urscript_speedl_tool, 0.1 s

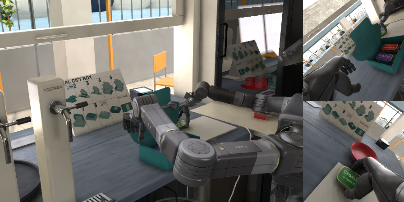R 140 691 1752, -12 99 -10, -72 -1 69, 71, tips 15 4 124, 21 89 126, 4 90 126, -13 90 122, -28 92 108. L -59 526 1220, -8 97 25, 31 26 -91, 41, tips 15 -18 124, 21 -75 125, 4 -75 125, -13 -75 122, -28 -78 109. Base. Camera 729, -1 31 95, 100 2 0

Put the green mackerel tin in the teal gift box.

speedl(in_tool([-0.006, -0.001, 0.030, 0.00, 0.00, 0.00]), a=5) # right
rq_move(68) # right
set_thumb([0.000, 0.000, 0.000]) # right
set_index([0.000, 0.000, 0.000]) # right
set_middle([0.000, 0.000, 0.000]) # right
set_ring([0.000, 0.000, 0.000]) # right
set_little([0.000, 0.000, 0.000]) # right
speedl(in_tool([0.000, 0.000, 0.000, 0.00, 0.00, 0.00]), a=5) # left
rq_move(146) # left
set_thumb([0.000, 0.000, 0.000]) # left
set_index([0.000, 0.000, 0.000]) # left
set_middle([0.000, 0.000, 0.000]) # left
set_ring([0.000, 0.000, 0.000]) # left
set_little([0.000, 0.000, 0.000]) # left
set_base([0.000, 0.000, 0.00])
